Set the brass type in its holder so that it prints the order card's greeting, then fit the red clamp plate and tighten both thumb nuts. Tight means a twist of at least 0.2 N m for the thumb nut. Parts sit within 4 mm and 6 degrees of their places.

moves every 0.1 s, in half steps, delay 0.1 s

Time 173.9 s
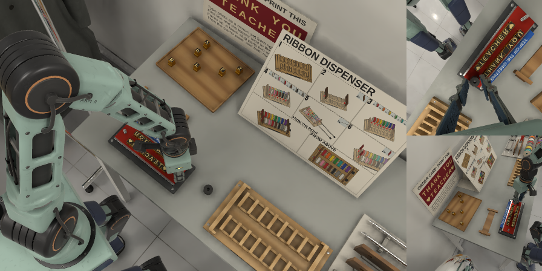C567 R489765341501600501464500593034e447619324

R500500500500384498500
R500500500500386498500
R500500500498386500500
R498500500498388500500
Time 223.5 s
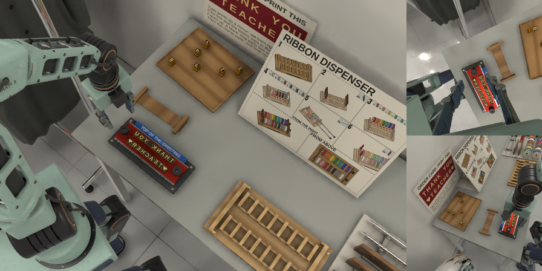C567 R450743371501600501572499570060e422613313

hold
hold
hold
hold
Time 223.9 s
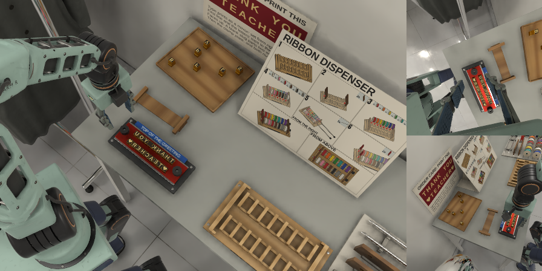C567 R450743371501600500570499571060e423613312

hold
hold
hold
hold
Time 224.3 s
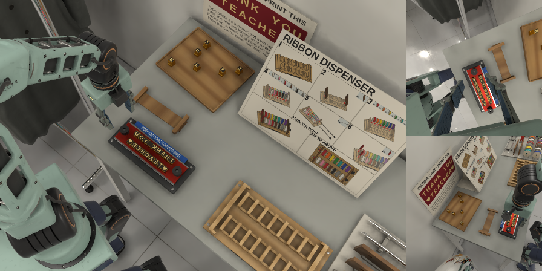C567 R450743371501600500570499571060e423613312

done
